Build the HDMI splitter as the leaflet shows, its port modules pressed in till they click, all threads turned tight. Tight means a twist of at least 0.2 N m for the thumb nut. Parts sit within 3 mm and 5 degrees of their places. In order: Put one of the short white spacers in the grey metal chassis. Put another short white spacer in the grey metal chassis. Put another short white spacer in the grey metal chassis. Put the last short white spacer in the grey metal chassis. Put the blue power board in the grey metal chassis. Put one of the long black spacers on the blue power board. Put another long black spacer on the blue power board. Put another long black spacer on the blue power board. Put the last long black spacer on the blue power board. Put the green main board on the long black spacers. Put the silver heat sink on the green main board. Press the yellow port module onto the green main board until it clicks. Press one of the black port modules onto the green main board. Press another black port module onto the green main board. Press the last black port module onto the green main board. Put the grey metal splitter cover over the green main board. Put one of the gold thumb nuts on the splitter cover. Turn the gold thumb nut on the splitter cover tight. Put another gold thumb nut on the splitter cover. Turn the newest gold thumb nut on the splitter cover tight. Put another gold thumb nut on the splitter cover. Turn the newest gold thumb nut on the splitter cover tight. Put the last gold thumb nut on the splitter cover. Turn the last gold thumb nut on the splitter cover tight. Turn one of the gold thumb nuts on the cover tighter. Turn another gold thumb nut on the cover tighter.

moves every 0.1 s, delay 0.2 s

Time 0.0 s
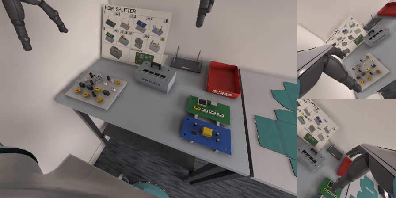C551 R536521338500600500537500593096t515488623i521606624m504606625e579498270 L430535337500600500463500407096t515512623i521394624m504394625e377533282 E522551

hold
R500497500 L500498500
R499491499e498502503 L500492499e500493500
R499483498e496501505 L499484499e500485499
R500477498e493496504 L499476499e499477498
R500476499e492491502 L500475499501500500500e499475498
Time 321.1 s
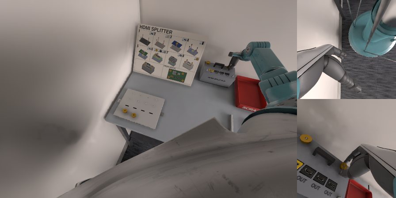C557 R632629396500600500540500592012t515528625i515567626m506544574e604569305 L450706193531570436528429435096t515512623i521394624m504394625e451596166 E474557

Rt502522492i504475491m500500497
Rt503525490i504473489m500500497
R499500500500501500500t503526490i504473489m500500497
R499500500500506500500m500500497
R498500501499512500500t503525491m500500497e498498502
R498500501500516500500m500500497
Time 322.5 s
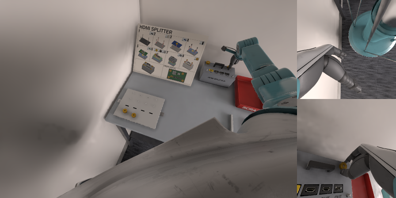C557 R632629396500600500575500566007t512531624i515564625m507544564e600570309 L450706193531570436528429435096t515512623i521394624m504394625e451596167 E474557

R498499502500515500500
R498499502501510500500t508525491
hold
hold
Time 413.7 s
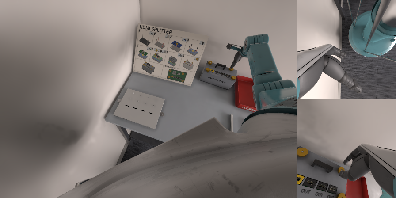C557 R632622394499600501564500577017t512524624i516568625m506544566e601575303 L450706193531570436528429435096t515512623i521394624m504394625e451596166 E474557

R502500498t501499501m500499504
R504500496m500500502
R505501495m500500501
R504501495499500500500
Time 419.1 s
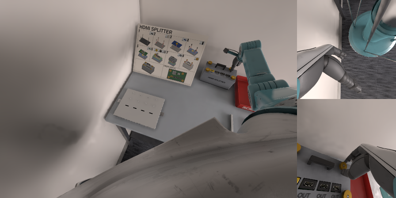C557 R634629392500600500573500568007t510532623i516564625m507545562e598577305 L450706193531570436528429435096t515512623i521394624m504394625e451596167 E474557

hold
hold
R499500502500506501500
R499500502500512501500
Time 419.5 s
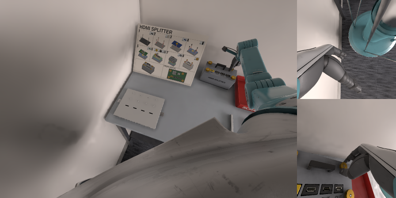C557 R634629392500600500580500560008t515531624i517564625m507545562e596577306 L450706193531570436528429435096t515512623i521394624m504394625e451596167 E474557

R499499502501514500500
R499499502501514499500
R499499502500514500500
R500499502500514500500
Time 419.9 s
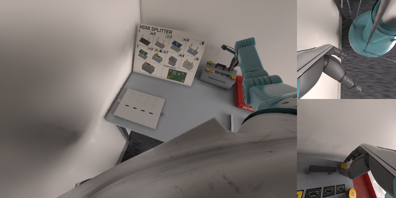C557 R634629392500600500587500549008t515531624i517564625m507545562e594576309 L450706193531570436528429435096t515512623i521394624m504394625e451596167 E474557

R500499502500509500500
hold
hold
R500500502501505500500t511525491
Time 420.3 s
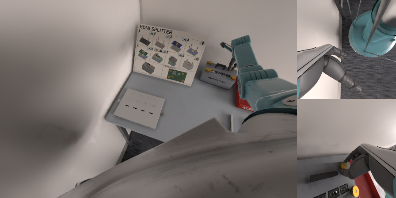C557 R634629392500600500594500534008t514531624i517564625m507545562e591573313 L450706193531570436528429435096t515512623i521394624m504394625e451596167 E474557

R500500502501508500500
R500500502500510500500
R500500502500509500500t512525490
R500499501500506500500
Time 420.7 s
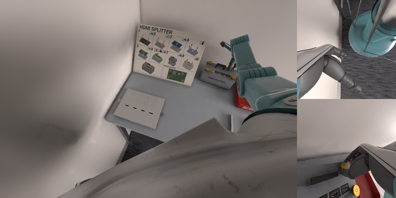C557 R633629393500600500595500530008t514531624i517564625m507545562e590572315 L450706193531570436528429435096t515512623i521394624m504394625e451596167 E474557

hold
hold
Rt510519494i501484495
Rt504507499i500494499
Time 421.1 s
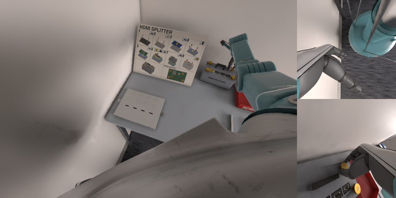C557 R633629392500600500598500521008t514531624i517564625m507545562e588569318 L450706193531570436528429435096t515512623i521394624m504394625e451596167 E474557

Rt500499500i500501500
Rt500499500i500501500
Rt501498500i500502500
Rt501498500i500502500
Rt501497500i500504500
Ri500502500
Rt501496500m500499503
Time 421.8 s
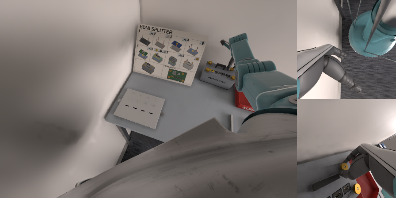C557 R633629393500600500598500521013t513528624i517566625m507545562e588569318 L450706193531570436528429435096t515512623i521394624m504394625e451596167 E474557

Ri499500500m500499507
Rt501498500i498501500m500498507
Rm500499507
Rm499500505
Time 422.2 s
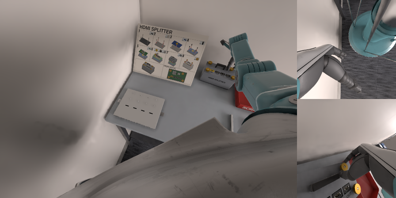C557 R633629393500600500598500521017t514524624i517569625m507544565e588569318 L450706193531570436528429435096t515512623i521394624m504394625e451596167 E474557

hold
hold
R500501499500486500500m500501502
R501500498500470500500
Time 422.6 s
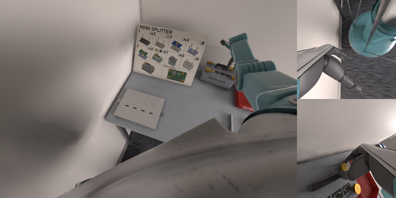C557 R633629393500600500598500521018t515523624i515570625m506543573e588569318 L450706193531570436528429435096t515512623i521394624m504394625e451596167 E474557

R501500498500457500500m500500501e533519461
R500500499500450500500
R500500500500449500500
R500499500501451501500
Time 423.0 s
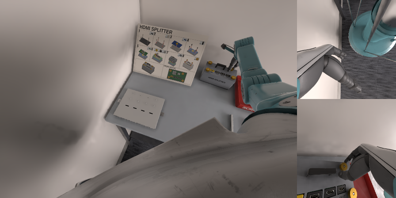C557 R634629392500600500588500547019t515523624i515570625m506544574e595576308 L450706193531570436528429435096t515512623i521394624m504394625e451596166 E474557

R501499500501455501500
R501499501501461501500
R500499501501474500500
R500499501501488500500
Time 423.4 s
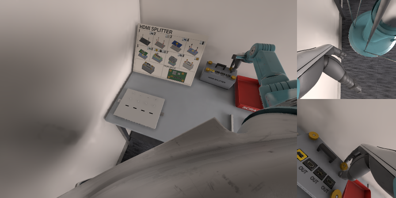C557 R634629392500600500536500593018t515523624i515570625m506543574e605573301 L450705193531570436528429435096t515512623i521394624m504394625e451596166 E474557

hold
R500500499
hold
hold
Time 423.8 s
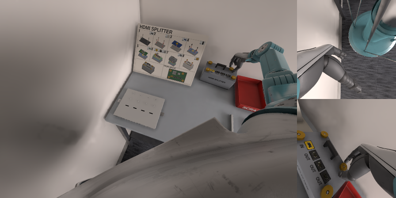C557 R634629392500600501505499600018t515523624i515570625m506543574e605569304 L450705193531570436528429435096t515512623i521394624m504394625e451596166 E474557

Rt500501500
Rt500505500i500496500
hold
Rt500505500i500495500
Rt500504500i500495500
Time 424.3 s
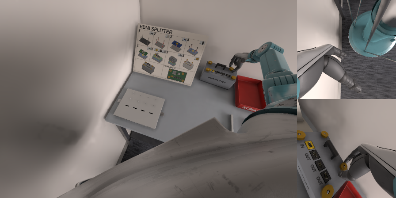C557 R634629392500600501505499600018t515523624i515570625m506543574e605570304 L450705193531570436528429435096t515512623i521394624m504394625e451596166 E474557

Rt500504500i499500500
Rt500501500i500498500
Rt501510497i502488497m500500498
Rt502519493i504478492m500500497
Rt502524491i504474490m500500497
Rm500500497
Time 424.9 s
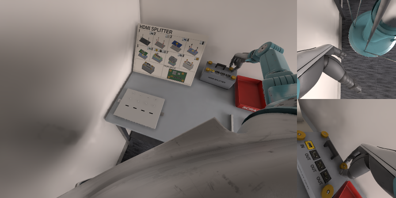C557 R634629392500600501505499600011t515529625i515566626m506543574e605570304 L450705193531570436528429435096t515512623i521394624m504394625e451596166 E474557

R500500500499504500500t502524491i504475490m500500497
R500500500499511500500m500500497
R500500500500515500500t502524491m500500497
R500500500500515500500
R499500500500515500500m500500497
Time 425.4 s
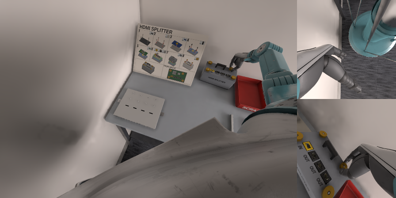C557 R634629392500600500510500600008t516531624i517564625m506543569e605570303 L450705193531570436528429435096t515512623i521394624m504394625e451596166 E474557

R499500500500515500500
R500500500500515500500t506524491m500500497
R500500500500515500500
R500500500500511500500
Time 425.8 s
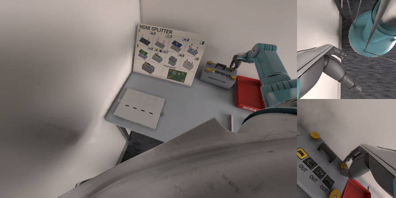C557 R634629392500600500532500595007t513531624i519564625m506543566e605573301 L450705193531570436528429435096t515512623i521394624m504394625e451596166 E474557

Rt509524491m500501499
hold
Rt511524491
R500500500500501500500
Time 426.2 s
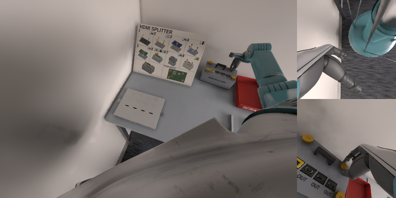C557 R634629392500600500548500588007t511531623i520563625m506543564e604574301 L450705193531570436528429435096t515512623i521394624m504394625e451596166 E474557

R500500500499505500500
R500500500499511500500t512524491
R500500500500514500500
R500500500500515500500
R500500500500516500500t514525490
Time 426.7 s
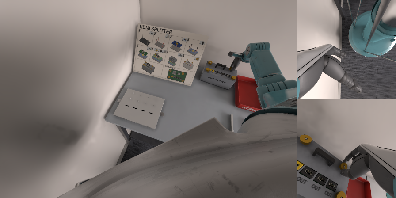C557 R634629392500600500554501584007t511531624i520563625m506544563e603574301 L450705193531570436528429435096t515512623i521394624m504394625e451596166 E474557

R500500500500516500500
R500500500500515500500
R500500500499515500500
R500500500499511499500t516525490
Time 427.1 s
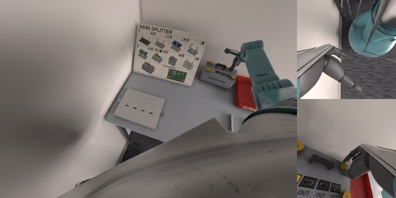C557 R634629392499600500569500572007t511531624i520563625m506544563e600575304 L450705193531570436528429435096t515512623i521394624m504394625e451596166 E474557

R500500500500506499500
hold
hold
R500500500500503500500
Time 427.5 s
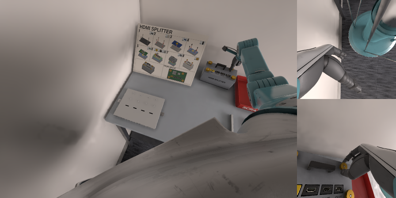C557 R634629392500600500580500559007t511531624i520563625m506544563e598575306 L450705193531570436528429435096t515512623i521394624m504394625e451596166 E474557

R500500500500506501500
hold
hold
Rt514519493i499480492
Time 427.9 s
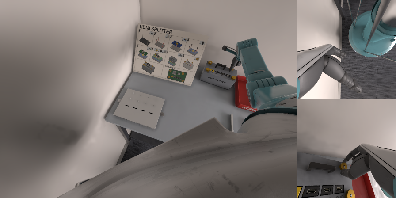C557 R634629392500600500582500557007t511531624i520563625m506544563e597575307 L450705193531570436528429435096t515512623i521394624m504394625e451596166 E474557

Rt505507498i499494498
Rt500499500i500501500
Rt500499500i501501500
Rt501499500i501502500
Rt501498500i500502500
Rt502494500i500505500m500500502
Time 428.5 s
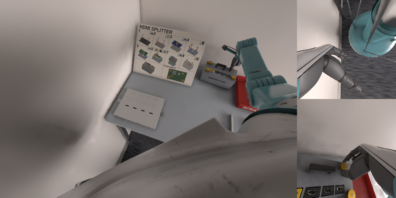C557 R634629392499600500583500556010t510529624i520564625m506544563e597575307 L450705193531570436528429435096t515512623i521394624m504394625e451596166 E474557

Rt504493500i497506500m500499506
Rt504496501i496504500m500498507
Ri496501500m500499507
Ri497499500m500500505
Rm500501504
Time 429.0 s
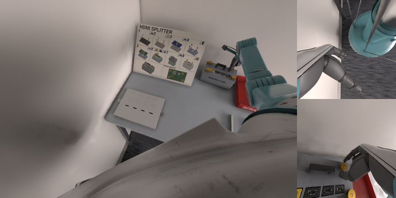C557 R634629392499600500584501555019t513523624i518571625m506543568e597575307 L450705193531570436528429435096t515512623i521394624m504394625e451596166 E474557

hold
Rt501500500
hold
R500498500i500501500
R500490500
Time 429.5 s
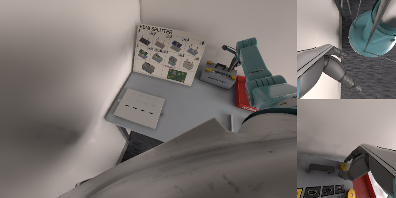C557 R634629392499600500584501555019t515523625i515570625m506543574e597575307 L450705193531570436528429435096t515512623i521394624m504394625e451596166 E474557

R499481500499499500500
R496477501500493499500
R493479503500487499500i500499500
R489484506500483500500
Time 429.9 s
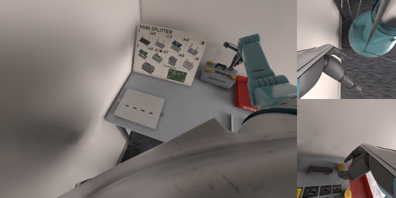C557 R633624392499600500583501556019t515523625i516571626m506544574e598574307 L450705193531570436528429435096t515512623i521394624m504394625e451596166 E474557

R485489508500481501500
R482493509500480500500
R481495510500480500500
R480497510500481500500
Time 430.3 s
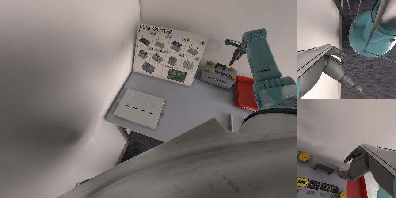C557 R629618394500600500569500573019t515523625i516571626m506544574e601574304 L450705193531570436528429435096t515512623i521394624m504394625e451596166 E474557

R481499510500481500500
R481500510500481500500
R481501510500481500500
R481503509500481501500
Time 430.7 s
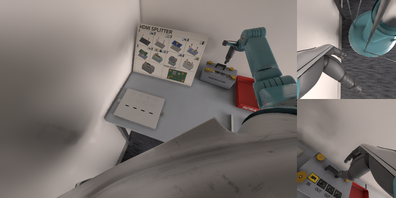C557 R620617399501600500542500591019t515523625i516571626m506544574e601573305 L450705193531570436528429435096t515512623i521394624m504394625e451596166 E474557

R481505509500480501500
R481506509500480500500
R482507509500481500500
R484507508501483500500
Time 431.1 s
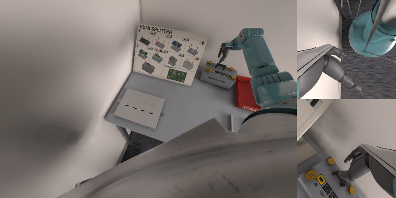C557 R613618402500600500519500598019t515523625i516571626m506544574e599572307 L450705193531570436528429435096t515512623i521394624m504394625e451596166 E474557

R487507506501485500500
R491506505500489500500
R494505503500493500500
hold
